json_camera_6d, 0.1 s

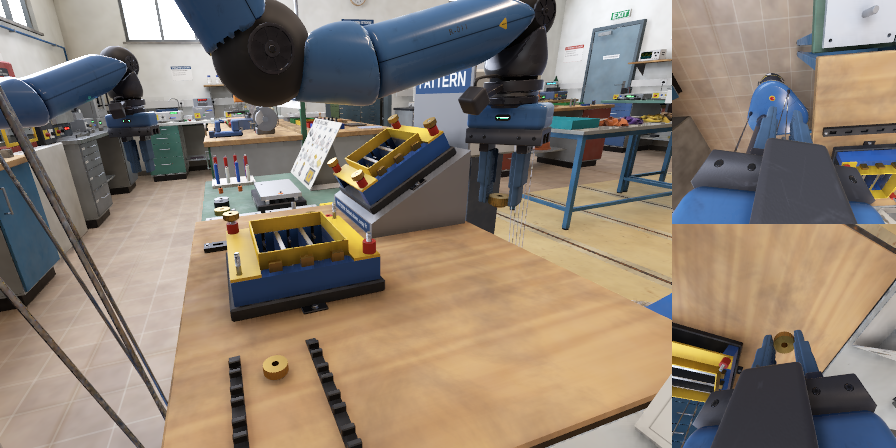R 235 -42 515, 5 94 34, 75 19 -63, 29. L -460 -136 859, 5 94 34, 100 -6 3, 22. Base. Camera 313, -4 -94 -34
{"right": {"position": [0.235, -0.042, 0.515], "rotation": [0.654, -0.284, 0.701, 0.755, 0.188, -0.628], "gripper": 0.029}, "left": {"position": [-0.460, -0.136, 0.859], "rotation": [-0.047, -0.341, 0.939, 0.998, -0.062, 0.028], "gripper": 0.022}, "base": [0.000, 0.000, 0.000]}

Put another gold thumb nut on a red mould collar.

{"right": {"position": [0.179, -0.036, 0.532], "rotation": [0.661, -0.282, 0.695, 0.749, 0.190, -0.635], "gripper": 0.000}, "left": {"position": [-0.460, -0.137, 0.859], "rotation": [-0.047, -0.342, 0.939, 0.998, -0.063, 0.028], "gripper": 0.022}, "base": [0.000, 0.000, 0.000]}
